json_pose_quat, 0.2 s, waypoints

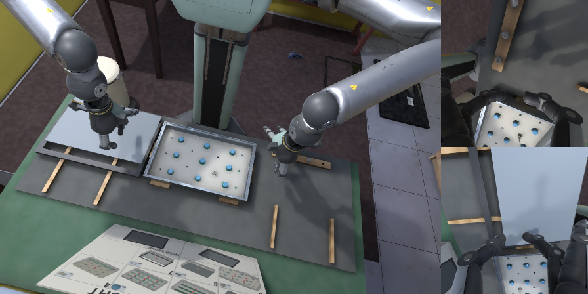R 484 -196 947, 0 0 -100, -100 0 0, 28, tips 0 -24 145, 23 101 131, 0 22 147, -23 101 131. L 409 285 916, -14 -3 -99, 95 27 -14, 27, tips 0 23 129, 23 -102 129, 0 -21 130, -23 -103 129. Base. Camera 792 114 1608, -48 -1 -88, -21 97 11
{"right": {"position": [0.484, -0.196, 0.947], "rotation": [0.001, -0.707, 0.707, 0.002], "gripper": 0.028, "thumb": [0.000, -0.024, 0.145], "index": [0.023, 0.101, 0.131], "middle": [0.000, 0.022, 0.147], "ring": [-0.023, 0.101, 0.131]}, "left": {"position": [0.409, 0.285, 0.916], "rotation": [0.046, -0.603, -0.795, 0.055], "gripper": 0.027, "thumb": [0.000, 0.023, 0.129], "index": [0.023, -0.102, 0.129], "middle": [0.000, -0.021, 0.130], "ring": [-0.023, -0.103, 0.129]}, "base": [0.000, 0.000, 0.000]}

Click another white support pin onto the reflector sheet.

{"right": {"rotation": [0.001, -0.707, 0.707, 0.001], "index": [0.023, 0.103, 0.128], "ring": [-0.023, 0.103, 0.128]}, "left": {"position": [0.395, 0.319, 0.915], "rotation": [0.044, -0.539, -0.839, 0.064], "index": [0.023, -0.103, 0.129], "middle": [0.000, -0.020, 0.131], "ring": [-0.023, -0.102, 0.129]}}
